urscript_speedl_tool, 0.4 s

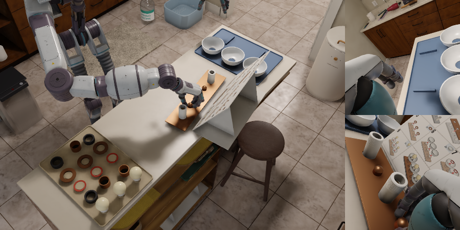R 84 1222 1064, 0 100 0, 99 0 16, 18, tips 22 39 154, 34 76 155, 9 79 154. L 223 1072 1638, 0 100 -1, -99 0 14, 119, tips 22 14 152, 34 -130 153, 9 -130 155. Camera 1267, 0 78 63, 100 0 0

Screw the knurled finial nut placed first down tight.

speedl(in_tool([0.001, 0.004, 0.002, 0.00, 0.00, 1.41]), a=5) # right
rq_move(254) # right
set_thumb([0.003, 0.025, -0.010]) # right
set_index([-0.002, -0.013, -0.006]) # right
set_middle([-0.003, -0.011, -0.006]) # right
speedl(in_tool([0.000, 0.000, 0.000, 0.00, 0.00, 0.00]), a=5) # left
rq_move(0) # left
set_thumb([0.000, 0.000, 0.000]) # left
set_index([0.000, 0.000, 0.000]) # left
set_middle([0.000, 0.000, 0.000]) # left
